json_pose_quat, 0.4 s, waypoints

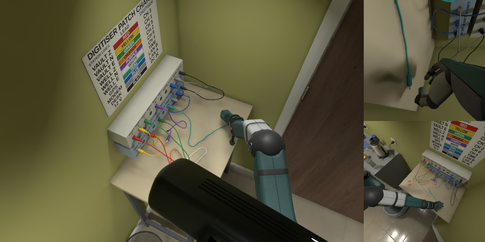R 698 338 895, 65 -21 -73, 32 95 0, 13, tips 17 27 107, 17 67 108, 6 43 74. Base. Camera -100 179 2004, 49 29 -82, 45 -89 -4
{"arm": {"position": [0.698, 0.338, 0.895], "rotation": [0.361, 0.150, 0.919, -0.058], "gripper": 0.013, "thumb": [0.017, 0.027, 0.107], "index": [0.017, 0.067, 0.108], "middle": [0.006, 0.043, 0.074]}, "base": [0.000, 0.000, 0.000]}

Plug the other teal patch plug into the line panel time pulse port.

{"arm": {"position": [0.696, 0.339, 0.852], "gripper": 0.014, "middle": [0.006, 0.044, 0.074]}}
